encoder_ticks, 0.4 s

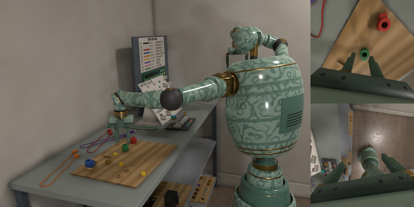R joints 139 50 -95 107 -108 135 -135, 408 -237 332, 0 0 -100, -57 -82 0, 110. L joints 107 102 -101 85 121 -103 -18, 317 662 67, 2 0 -100, -56 -83 -1, 41. Torso joints 286. Base. Camera -836 1160 537, 83 -50 -23, -53 -85 -6
3628,2617,972,3266,820,3585,513,110,3265,3204,900,3015,3427,878,1839,41,286,0,0,2048

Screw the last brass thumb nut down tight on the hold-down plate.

3628,2617,972,3267,820,3585,514,110,3265,3204,900,3014,3427,879,1838,41,286,-42,55,2049
